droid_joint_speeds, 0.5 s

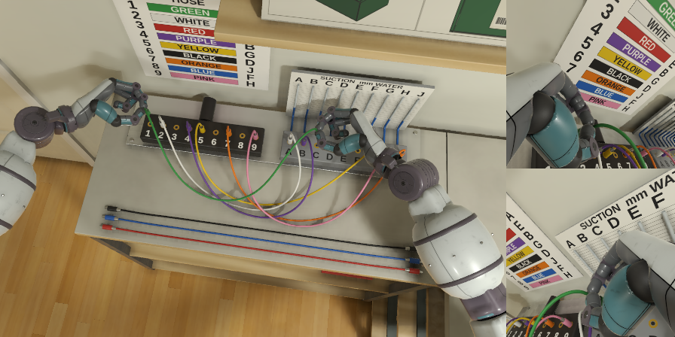R joints 107 44 -70 82 110 -28 39, 940 -80 146, -2 92 -40, 100 2 0, 0, tips 24 49 134, 28 66 135, 9 56 78. L joints 114 59 -81 70 147 -41 5, 931 340 148, 1 -91 -41, -100 -2 1, 0, tips 23 -49 134, 28 -65 136, 9 -56 79. Torso joints 291. Base. Camera 478 -9 1094, 34 6 -94, 16 -99 -1

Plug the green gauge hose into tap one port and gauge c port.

[0.01, 0.00, -0.03, 0.00, 0.03, 0.02, -0.02, 1.00, -0.003, -0.020, 0.014, -0.004, 0.019, 0.014, 0.000, 0.000, 0.000, -0.01, -0.01, 0.01, -0.02, 0.01, -0.01, -0.01, 1.00, -0.004, 0.021, 0.014, -0.004, -0.020, 0.016, 0.000, 0.000, 0.000, 0.003, 0.000, 0.000, 0.000]
